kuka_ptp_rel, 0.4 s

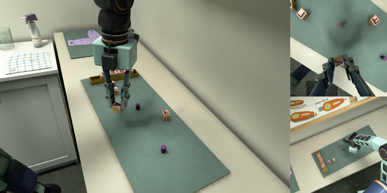R joints 8 27 33 118 -23 41 -29, 425 139 107, 0 -1 -100, 93 -36 0, 25. Torso joints 388. Base. Camera 432 -331 476, 12 79 -60, 99 -12 5

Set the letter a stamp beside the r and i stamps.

PTP_REL {A1 -3.29, A2 4.70, A3 10.51, A4 -2.29, A5 -8.73, A6 3.87, A7 -20.92}
GRIP(0.0)
SET_torso({t1 -1.1})
